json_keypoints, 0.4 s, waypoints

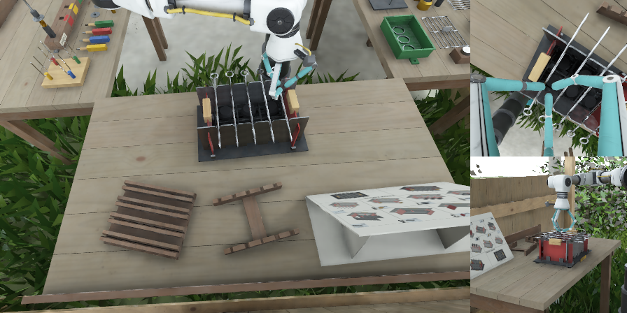R 390 -222 155, 3 8 -100, -30 -95 -9, 16, tips 0 -14 168, 12 7 168, -12 7 167. Base. Camera 789 -513 697, -43 14 -89, 39 92 -4
{"arm": {"points": [387.1, -231.6, 274.9, 395.7, -204.5, 156.9, 385.0, -238.5, 153.8], "thumb": [0.0, -14.4, 167.5], "index": [12.4, 6.7, 167.8], "middle": [-12.3, 7.3, 167.5]}, "base": [0.0, 0.0, 0.000]}

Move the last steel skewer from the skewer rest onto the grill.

{"arm": {"points": [387.1, -231.5, 304.9, 401.7, -185.4, 188.7, 378.9, -257.7, 182.0], "thumb": [0.0, -36.3, 183.6], "index": [31.5, 18.7, 183.9], "middle": [-31.4, 18.1, 183.5]}, "base": [0.4, -0.4, 0.000]}
